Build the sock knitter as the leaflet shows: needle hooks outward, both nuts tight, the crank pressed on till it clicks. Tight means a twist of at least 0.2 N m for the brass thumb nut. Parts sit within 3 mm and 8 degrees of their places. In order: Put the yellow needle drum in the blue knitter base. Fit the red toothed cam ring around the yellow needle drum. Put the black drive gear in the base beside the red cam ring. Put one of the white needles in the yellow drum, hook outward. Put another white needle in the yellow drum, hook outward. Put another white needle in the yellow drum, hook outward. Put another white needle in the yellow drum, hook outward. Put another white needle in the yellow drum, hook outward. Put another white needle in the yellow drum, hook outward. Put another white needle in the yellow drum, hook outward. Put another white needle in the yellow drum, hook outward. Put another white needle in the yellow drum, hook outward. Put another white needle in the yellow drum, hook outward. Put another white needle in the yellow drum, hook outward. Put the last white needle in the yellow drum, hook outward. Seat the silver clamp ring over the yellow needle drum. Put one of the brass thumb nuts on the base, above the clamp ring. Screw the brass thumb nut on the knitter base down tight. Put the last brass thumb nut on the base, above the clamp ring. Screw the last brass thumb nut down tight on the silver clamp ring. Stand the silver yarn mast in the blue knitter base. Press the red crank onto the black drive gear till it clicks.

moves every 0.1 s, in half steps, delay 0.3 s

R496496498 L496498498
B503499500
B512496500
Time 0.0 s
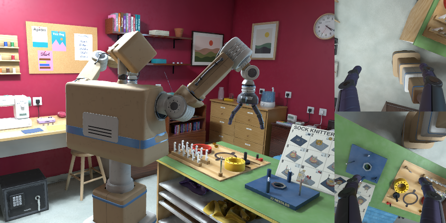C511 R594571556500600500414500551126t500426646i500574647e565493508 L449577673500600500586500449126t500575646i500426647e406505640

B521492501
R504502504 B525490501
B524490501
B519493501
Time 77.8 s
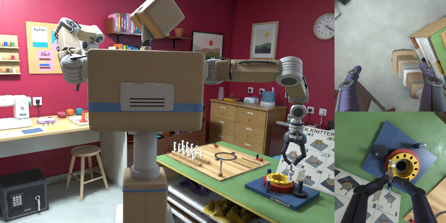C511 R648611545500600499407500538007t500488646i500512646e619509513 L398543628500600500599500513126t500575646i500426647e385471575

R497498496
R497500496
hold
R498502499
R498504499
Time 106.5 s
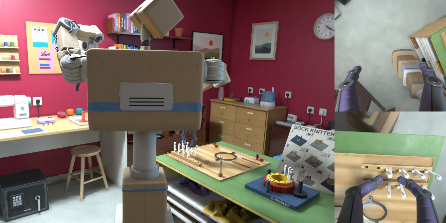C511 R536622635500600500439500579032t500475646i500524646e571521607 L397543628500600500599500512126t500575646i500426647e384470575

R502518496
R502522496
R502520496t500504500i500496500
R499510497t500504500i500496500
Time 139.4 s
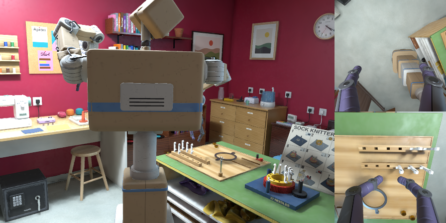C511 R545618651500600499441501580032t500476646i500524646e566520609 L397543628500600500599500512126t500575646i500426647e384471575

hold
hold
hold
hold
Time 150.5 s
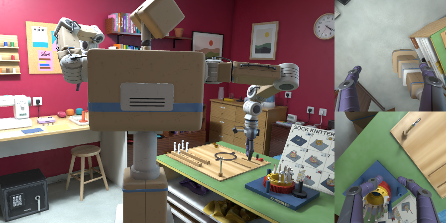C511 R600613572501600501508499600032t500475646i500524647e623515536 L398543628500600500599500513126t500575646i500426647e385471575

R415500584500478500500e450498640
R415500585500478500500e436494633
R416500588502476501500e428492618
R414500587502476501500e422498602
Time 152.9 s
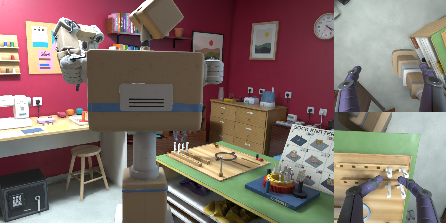C511 R524622653500600500440500580032t500475646i500524647e546524610 L397543628500600500599500513126t500575646i500426647e385471575

hold
R501508494t500503500i500497500
R499518493499498502500t500505500i500495500
R498522495t500505500i500495500
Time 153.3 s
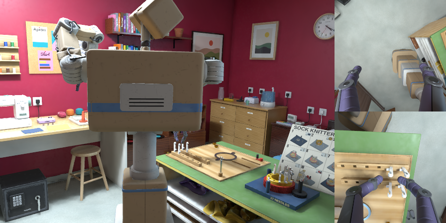C511 R524622652500600500440500580032t500475646i500524647e547523610 L397543628500600500599500513126t500575646i500426647e385471575

R500520496t500505500i500495500
R502510496t500505500i500495500
Rt500505500i500495500
R503498495t500505500i500495500
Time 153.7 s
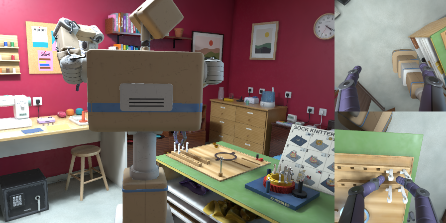C511 R524626652500600500439500579022t500481646i500519647e544527609 L397543628500600500599500513126t500575646i500426647e385471575

Rt500505500i500495500
Rt500505500i500495500
R500492496t500502499i500497499
R500470496t500506497i500489495
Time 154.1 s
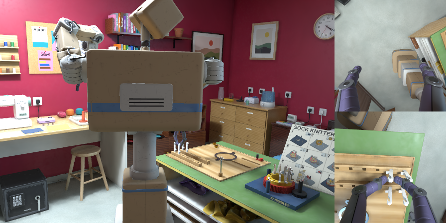C511 R524627652500600500439500579011t500486646i500514647e544528609 L397543628500600500599500513126t500575646i500426647e385471575

R507448490500504500500t500511494i500482491
R533448465500518500500t500513494i500481491e568452511
R556458438498532499500
R571476421500542500500
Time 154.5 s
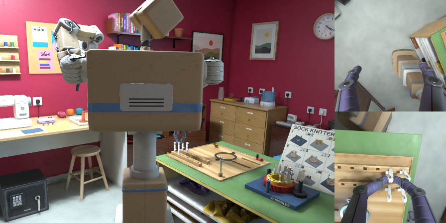C511 R524622652500600500440500580008t500488646i500512646e548524610 L397543628500600500599500513126t500575646i500426647e385471575

R579494414500548500500
R584500409497552501500
R584502407497554501500e599506455
R582504408497552501500e595502446
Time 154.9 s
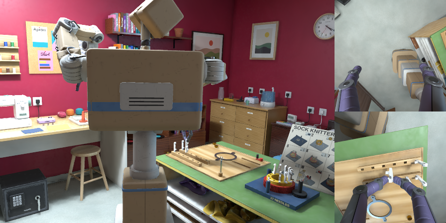C511 R538616637500600501466499594008t500488645i500512646e574518607 L397543628500600500599500512126t500575646i500426647e384470575

R582502408497552501500e587502440
R581502410498552499500
R580502412498550499500
R581504410497550501500
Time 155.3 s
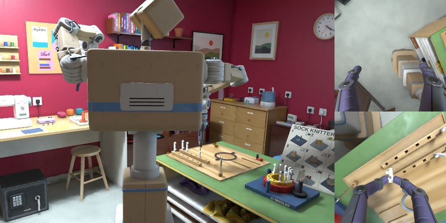C511 R557617617500600500506500600008t500488645i500512646e596519594 L398543628500600500599500513126t500575646i500426647e384471575

R580502412499550502500
R582502408500552500500
R577502413498550499500
R569500420498546499500
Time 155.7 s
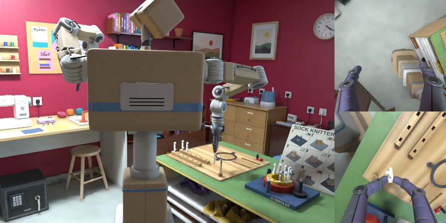C511 R575618598499600500543500590008t500488645i500512646e614519573 L398543628500600500599500513126t500575646i500426647e385471575

R563500428498540499500
R547500445500530500500
R534500461500522500500
R517498479
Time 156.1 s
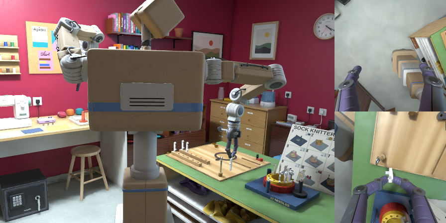C511 R591619580499600500572501570008t500488645i500512646e622515551 L398543628500600500599500513126t500575646i500426647e385471575

R503496495500502500500
hold
hold
R499498497
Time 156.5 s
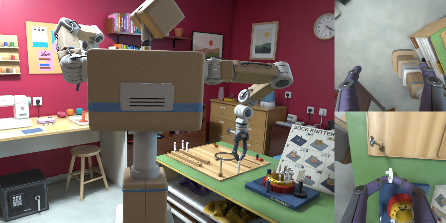C511 R596619575499600500578501562008t500488645i500512646e623514544 L398543628500600500599500513126t500575646i500426647e385471575

hold
B503502500
B511506500
R496496500 B521511500
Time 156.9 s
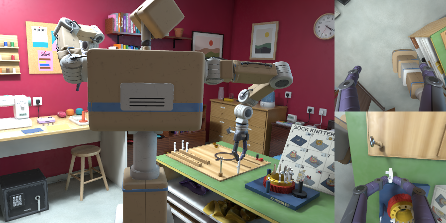C511 R596619575499600500578501562008t500488645i500512646e623514544 L398543628500600500599500513126t500575646i500426647e385471575

B529516500
B532518500
B532518500
B527515500
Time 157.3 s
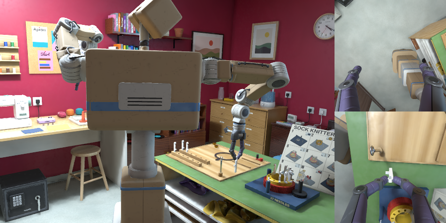C511 R590619583499600500578501562008t500488645i500512646e617514552 L392543635500600500599500512126t500575646i500426647e379471583

B519510500
hold
hold
hold
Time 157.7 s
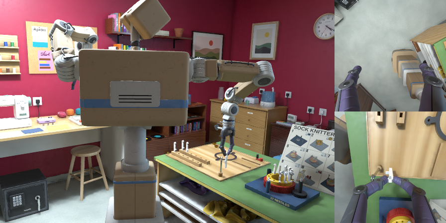C511 R582619594499600500578501562008t500488645i500512646e610514562 L384544647500600499599500512126t500575646i500426647e371471593

hold
hold
hold
hold
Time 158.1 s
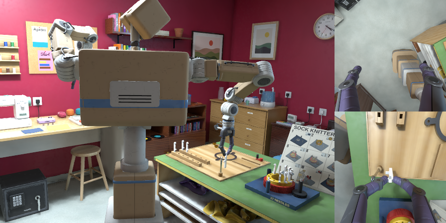C511 R582619593499600500578501562008t500488645i500512646e610514562 L385543646500600500599500513126t500575646i500426647e371471594

hold
hold
hold
R515492478
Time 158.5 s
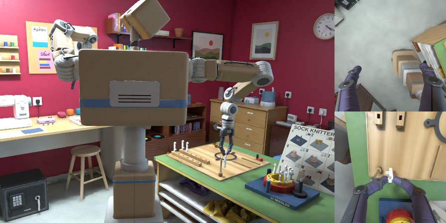C511 R582619594499600500578501562008t500488645i500512646e610514562 L384543646500600500599500513126t500575646i500426647e371471594

R534484456
R554478433
R568474419
R574472411e479464392
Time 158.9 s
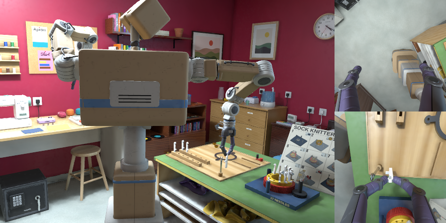C511 R586618589499600500578501562008t500488645i500512646e610512555 L384543646500600500599500512126t500575646i500426647e371471594

R574472411e471466399
R576472410
R576470410
R575470408
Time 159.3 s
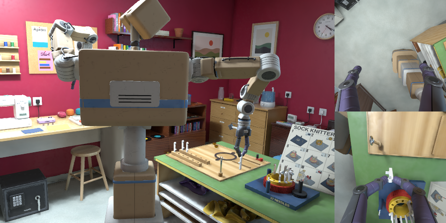C511 R600613573499600500578501562008t500488645i500512646e607506538 L384543646500600500599500513126t500575646i500426647e371471594

R574474411501502498500
R568484417
R555496431
R534516457
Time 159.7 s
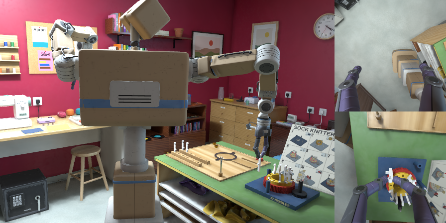C511 R619607551499600500579500562008t500488645i500512646e598496520 L384543646500600500599500512126t500575646i500426647e372471594

R514528480
R503520495
hold
hold
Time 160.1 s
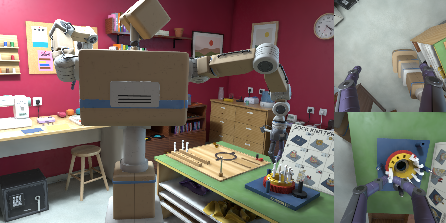C511 R627610542499600501579500562008t500488645i500512646e598498519 L384543646500600500599500512126t500575646i500426647e372471594

hold
hold
hold
R497498501
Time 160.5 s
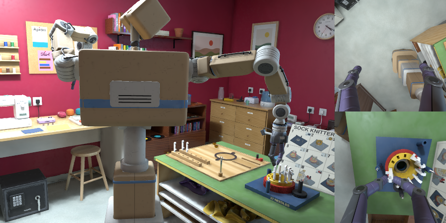C511 R627611542500600500579500562008t500488645i500512646e598499519 L384543646500600500599500513126t500575646i500426647e372471594

R495498502
hold
hold
hold
R499498497501498498500
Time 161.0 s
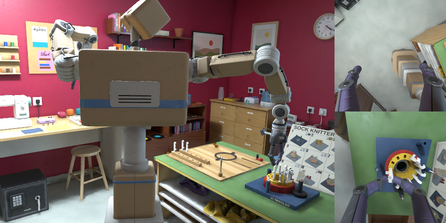C511 R627611542500600500579500561008t500488645i500512646e598499519 L384543646500600500599500512126t500575646i500426647e372471594

R500500496503498499500
R500502496503500499500
hold
R499500497
R498502499
